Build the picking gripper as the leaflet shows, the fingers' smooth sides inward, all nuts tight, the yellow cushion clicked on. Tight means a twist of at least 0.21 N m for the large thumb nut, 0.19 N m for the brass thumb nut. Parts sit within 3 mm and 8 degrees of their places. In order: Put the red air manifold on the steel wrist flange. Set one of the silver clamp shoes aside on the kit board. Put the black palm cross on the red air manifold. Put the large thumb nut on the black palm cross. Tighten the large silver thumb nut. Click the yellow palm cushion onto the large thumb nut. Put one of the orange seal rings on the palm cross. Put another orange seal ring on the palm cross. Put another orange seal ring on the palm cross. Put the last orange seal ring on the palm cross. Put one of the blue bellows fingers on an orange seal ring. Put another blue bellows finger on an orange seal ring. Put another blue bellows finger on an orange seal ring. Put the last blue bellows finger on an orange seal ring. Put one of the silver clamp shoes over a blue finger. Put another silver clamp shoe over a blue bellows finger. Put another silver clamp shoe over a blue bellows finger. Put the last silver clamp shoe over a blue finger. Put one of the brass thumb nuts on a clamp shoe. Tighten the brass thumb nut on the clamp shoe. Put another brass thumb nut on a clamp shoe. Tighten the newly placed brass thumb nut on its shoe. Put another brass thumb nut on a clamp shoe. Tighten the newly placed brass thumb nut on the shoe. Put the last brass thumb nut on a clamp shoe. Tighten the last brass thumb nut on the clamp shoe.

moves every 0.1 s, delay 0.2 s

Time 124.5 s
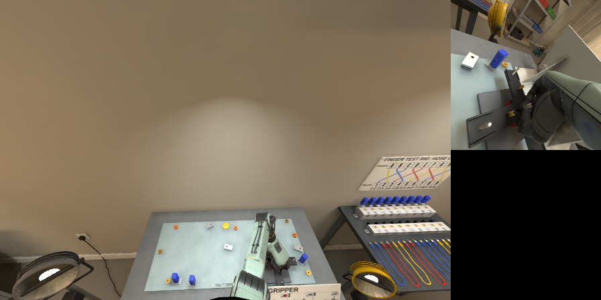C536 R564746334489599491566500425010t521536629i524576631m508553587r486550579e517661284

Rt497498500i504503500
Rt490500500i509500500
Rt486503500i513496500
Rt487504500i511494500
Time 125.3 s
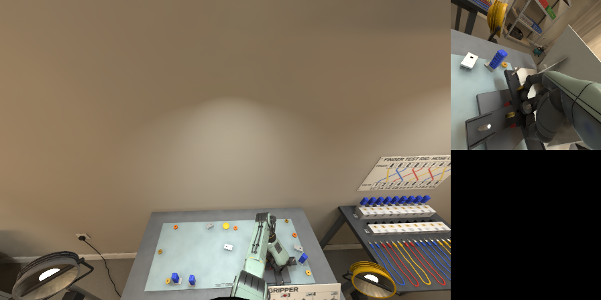C536 R564746334489599491565500424008t506537629i538574630m508553587r486550579e517661284

Rt506505499i496495499
Rt507504498i496496498
Rt508504498i495496498
Rt509504498i495497498
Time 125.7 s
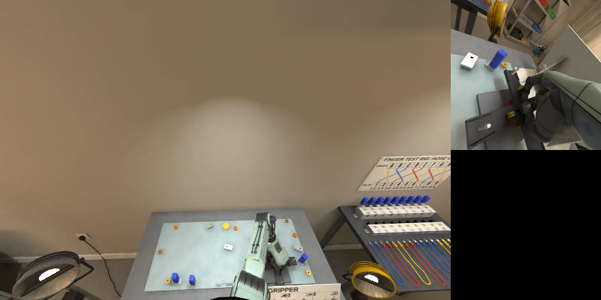C536 R564746334489599491565500424003t509540629i535571630m508553588r486550579e517661284

Rt510504498i494497498
Rt511504497i494497497
Rt511504497i494496497
Rt511505497
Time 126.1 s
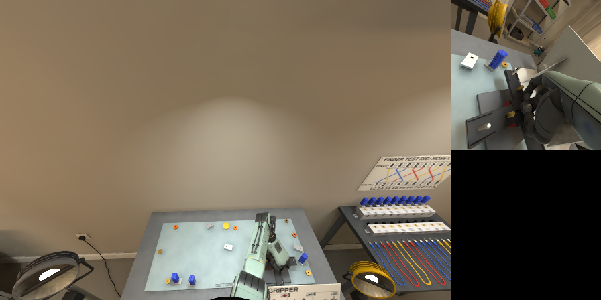C536 R564746334489599491566500425007t513537629i530574631m508553588r486550579e517661284

Rt507497500i497500500
Rt506496500i498502500
Rt505496500i499505500
Rt501498499i502504499
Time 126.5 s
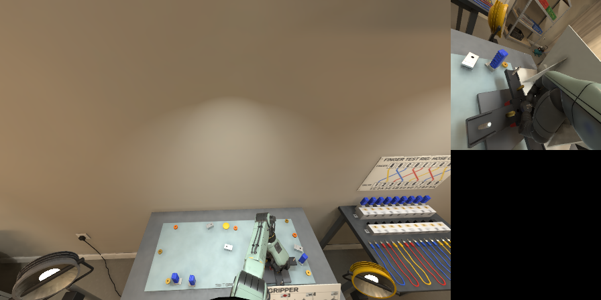C536 R564746334490599491566500425011t519535629i524577631m508553588r486550579e517661284

Rt494500500i507501500
Rt488502500i512497500
Rt486504500i513494500
Rt490505500i508494500
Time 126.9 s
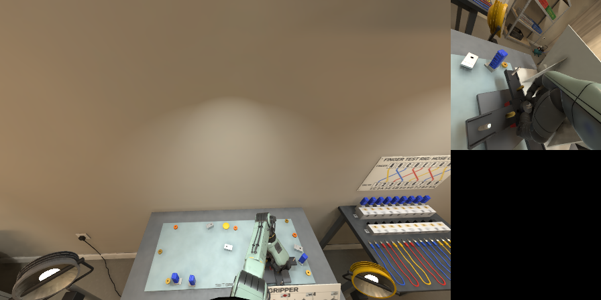C536 R564746334489599491565500424016t518532629i529580630m508553588r486550579e517661284

Rt497506499i501493499
Rt504508499i496492498
Rt506509498i494491497
Rt507506499i496494498
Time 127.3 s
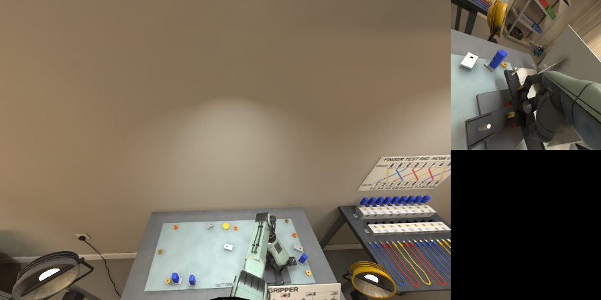C536 R564746334489599491565500424006t507538629i538572630m508553588r486550579e517661284

Ri496495498
Rt508505498i495496497
Rt509504498i494496497
Rt510504497i494496497
Rt511504497i494496497
